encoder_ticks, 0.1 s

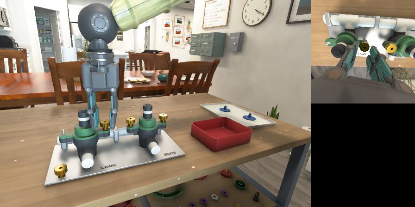R joints 119 -7 60 87 125 63 102, 649 297 916, 0 0 -100, -42 -91 0, 31. Torso joints 567. Camera 221 424 1105, 79 -53 -31, -55 -83 4
3407,1963,2733,3036,3475,2759,3212,31,567

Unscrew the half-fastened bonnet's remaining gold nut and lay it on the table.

3407,1963,2733,3035,3475,2760,3212,16,567
